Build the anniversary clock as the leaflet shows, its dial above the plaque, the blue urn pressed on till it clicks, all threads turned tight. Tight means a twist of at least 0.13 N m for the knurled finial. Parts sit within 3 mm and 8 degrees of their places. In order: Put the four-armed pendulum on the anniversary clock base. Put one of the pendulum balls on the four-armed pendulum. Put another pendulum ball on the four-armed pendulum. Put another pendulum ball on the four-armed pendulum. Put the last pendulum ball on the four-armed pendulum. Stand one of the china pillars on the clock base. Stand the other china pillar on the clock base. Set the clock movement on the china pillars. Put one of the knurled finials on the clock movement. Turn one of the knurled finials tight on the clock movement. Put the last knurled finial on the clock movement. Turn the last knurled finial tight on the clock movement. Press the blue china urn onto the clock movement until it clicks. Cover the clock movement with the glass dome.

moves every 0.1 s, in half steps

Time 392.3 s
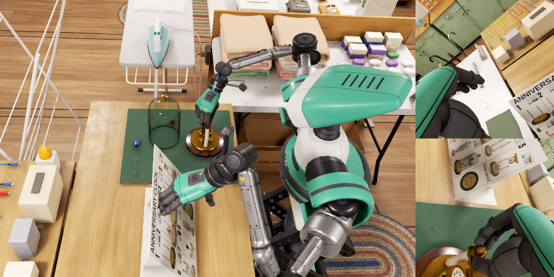C547 R525787537500600500447500415014t514531624i524558626m506561625r490540565l479539560e614724582 L506712390500600499600500504096t515512623i521394624m504394625r487393622l472396602e561725342

R502502503500570500500t503518494i498492497m499492496e545492490
R502502503500572500500t504511497i499494498m500495498r500500497l501501497
R501504504500572500500t505505499i499496499m500496499r500500497
R501504504498566501500t505503500l500500498
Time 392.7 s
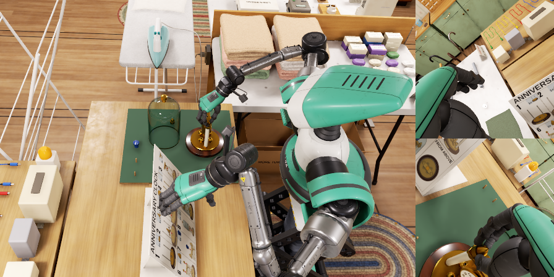C547 R525787536500600500409500459011t513534623i524558625m506562625r490540561l479540556e622722580 L506712390500600499600500504096t515512623i521394624m504394625r487393622l472396602e561725342

R501504504498540501500i499497499m500495498r500501498l500501498
Rt503504499
Ri499499499r500501500l500501500
hold
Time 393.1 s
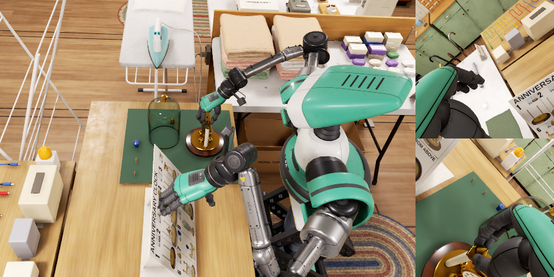C547 R525787536499600499405499470011t515533624i523558625m506561625r490541560l479540555e623721580 L506712390500600499600500504096t515512623i521394624m504394625r487393622l472396602e561725342

Rt501503499i500499500m500497499
Rt500501500i500499500m500499500
Rt500499500i501500500m500501500r500500499l500500499
Rt500498500i500501500m500502500
Rt500498500i500502500m500502500
Rt500497500i500503500m500503500
Rt500495500i500509500m500506500r500500502l500500501
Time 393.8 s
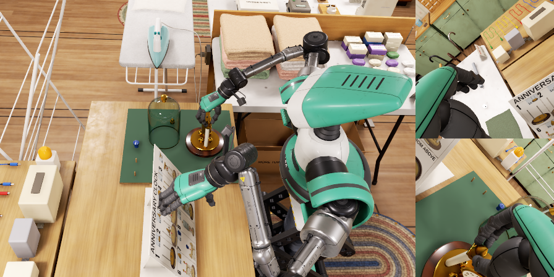C547 R525787537500600499405500470016t515531624i524560625m507564625r490541559l478540554e623721580 L506712390500600499600500504096t515512623i521394624m504394625r487393622l472396602e561725342

Ri500510500m500506500l500500502
Ri499509500m500503500
Ri500503500r500500502l500500502
Ri500499500m500499500
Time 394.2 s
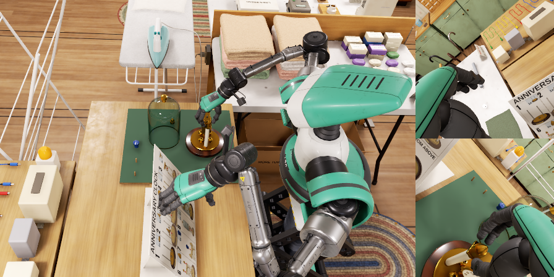C547 R525788537500600499405500470028t515527624i524569625m507569625r490541561l478540556e623721580 L506712390500600499600500504096t515512623i521394624m504394625r487393622l472396602e561725342

Rr500500502l500500502
R501502502500492500500r500500502
R501504502500464500500
R502504503500436500500r500500502e485508506
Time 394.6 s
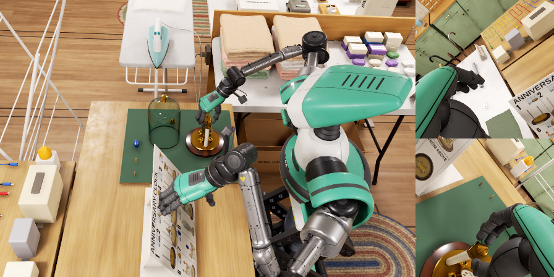C547 R525788537500600500412500453027t515526624i524568625m507568625r490541564l478540558e622720580 L506712390500600499600500504096t515512623i521394624m504394625r487393622l472396602e561725342

R500502503500420500500t500503500i500496500m500495500r500499502l501499502
R500500503501410502500
R501502502498416501500i500496500m500495500
R500500500498450501500t500503500i500496500m500495500
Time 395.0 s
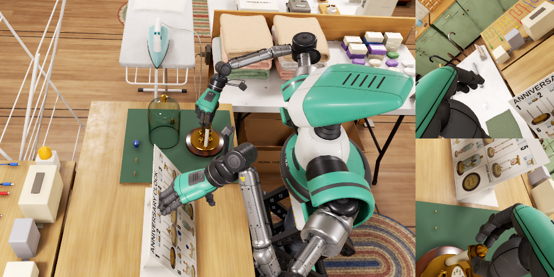C547 R525787537500600500453500412019t515529624i524564625m507563625r490540566l479539560e614724582 L506712390500600499600500504096t515512623i521394624m504394625r487393622l472396602e562724342

Ri500496500m499500500
Rt500503500i500496500m500501500
R504502502500510500500t500498500i500496500
R502504503500536500500i500496500e528500495
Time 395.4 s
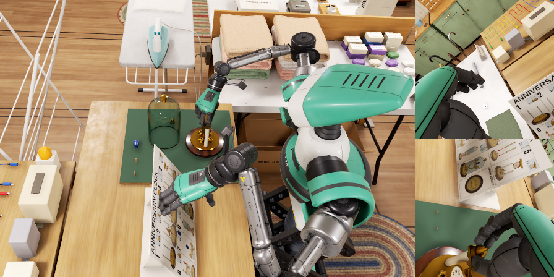C547 R525787537500600500453500412016t515530624i524560625m506563625r490540566l479539560e613724583 L506712390500600499600500504096t515512623i521394624m504394625r487393622l472396602e562724342

R502504503500560500500i500495500
R502502503500570500500t500504499i499499499m500498499
R502500503500570500500t501511498i498496498m499495498r500501498l500500498
R501502504500570500500t501517496i498494497m499492497r500500497e525486494
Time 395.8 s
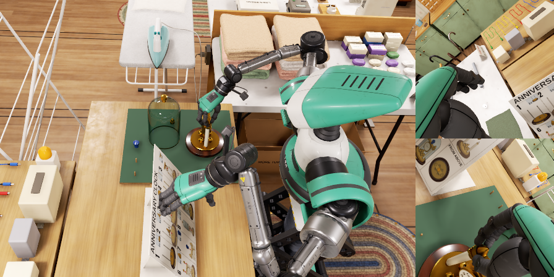C547 R525787536501600500414501449012t515533623i524558625m506563625r490540565l479539559e621721581 L506712390500600499600500504096t515512623i521394624m504394625r487393622l472396602e561725342

R501502504500564503500t501515496i498493497m499492497l501500497
R499502506500538503500i499493498m500491497r500500497
Rr500500497l501500498
Rt502513496m500492497l500500498
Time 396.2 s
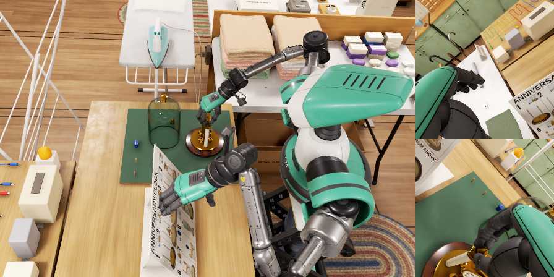C547 R525787536499600499405499470008t515535623i524554624m506561625r491540561l479539556e623720580 L506712390500600499600500504096t515512623i521394624m504394625r487393622l472396602e562725342

R500506507t502514495m500491497r500500497l500500498
Rt501509497i499498499m500494498r500500499
Rt500502500i500499500m500499500r500500501l500500501
Rt500499500i500501500m500501500
Rt500499500i500502500m500502500
Rt500498500i500503500m500503500
Rt500498500i500504501m500503500
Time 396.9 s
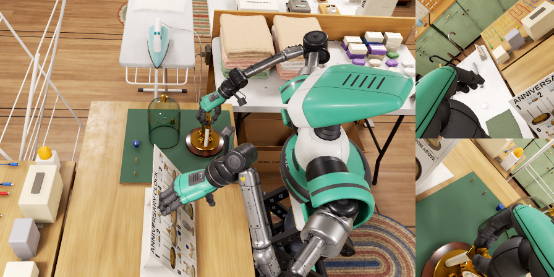C547 R525787536499600500405499470012t515532624i524555624m507563625r491540562l479540556e623720580 L506712390500600499600500504096t515512623i521394624m504394625r487393622l472396602e561725342

Rt500494500i501511501m500506500r500500501l500500501
Ri501513501m500504500r500500502l500500502
Ri500513500
Ri499505501r499500502l500500502
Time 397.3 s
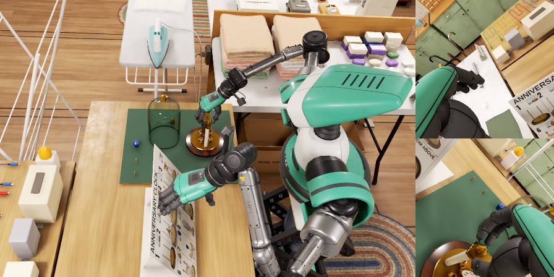C547 R525787537500600500405500470027t515527624i524569625m507568625r491540563l479540558e623720580 L506712390500600499600500504096t515512623i521394624m504394625r487393622l472396602e561725342

Ri499500501r499500502
hold
R501502502500490500500t500499501r500500502l500500501
R501504502500462500500
